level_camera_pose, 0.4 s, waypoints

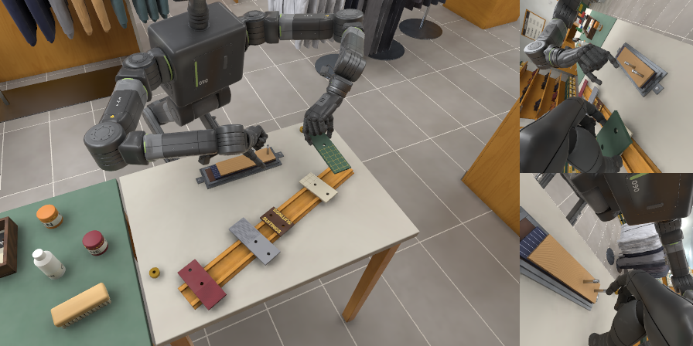R -2 773 726, 51 86 7, -16 1 99, 45, tips 15 6 124, 15 88 125, 6 44 74, -10 41 65, -22 40 58. L 178 742 767, 14 93 -33, 90 2 43, 34, tips 15 -13 124, 15 -78 125, 7 -45 63, -10 -42 56, -22 -42 51. Base. Camera 872, 0 76 65, 100 0 0
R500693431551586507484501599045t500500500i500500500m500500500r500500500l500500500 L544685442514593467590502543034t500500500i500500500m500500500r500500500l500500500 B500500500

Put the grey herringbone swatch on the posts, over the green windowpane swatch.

R500695400555581479532503595045i499500500r500500501l500500501 L531684444494591459600504496018t501477496i503523495m500500501r500500501l501500500
